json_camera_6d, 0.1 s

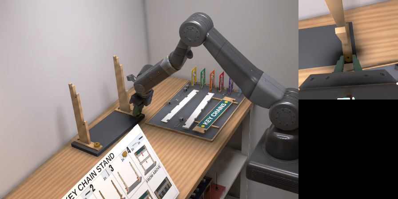R -54 55 2001, -22 70 68, 61 -45 66, 25. Base. Camera 1107, -8 -86 -51
{"arm": {"position": [-0.054, 0.055, 2.001], "rotation": [-0.765, -0.556, 0.326, 0.606, -0.450, 0.656], "gripper": 0.025}, "base": [0.000, 0.000, 0.000]}

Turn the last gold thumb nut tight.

{"arm": {"position": [-0.057, 0.055, 2.002], "rotation": [-0.543, -0.677, 0.497, 0.830, -0.344, 0.438], "gripper": 0.000}, "base": [0.000, 0.000, 0.000]}
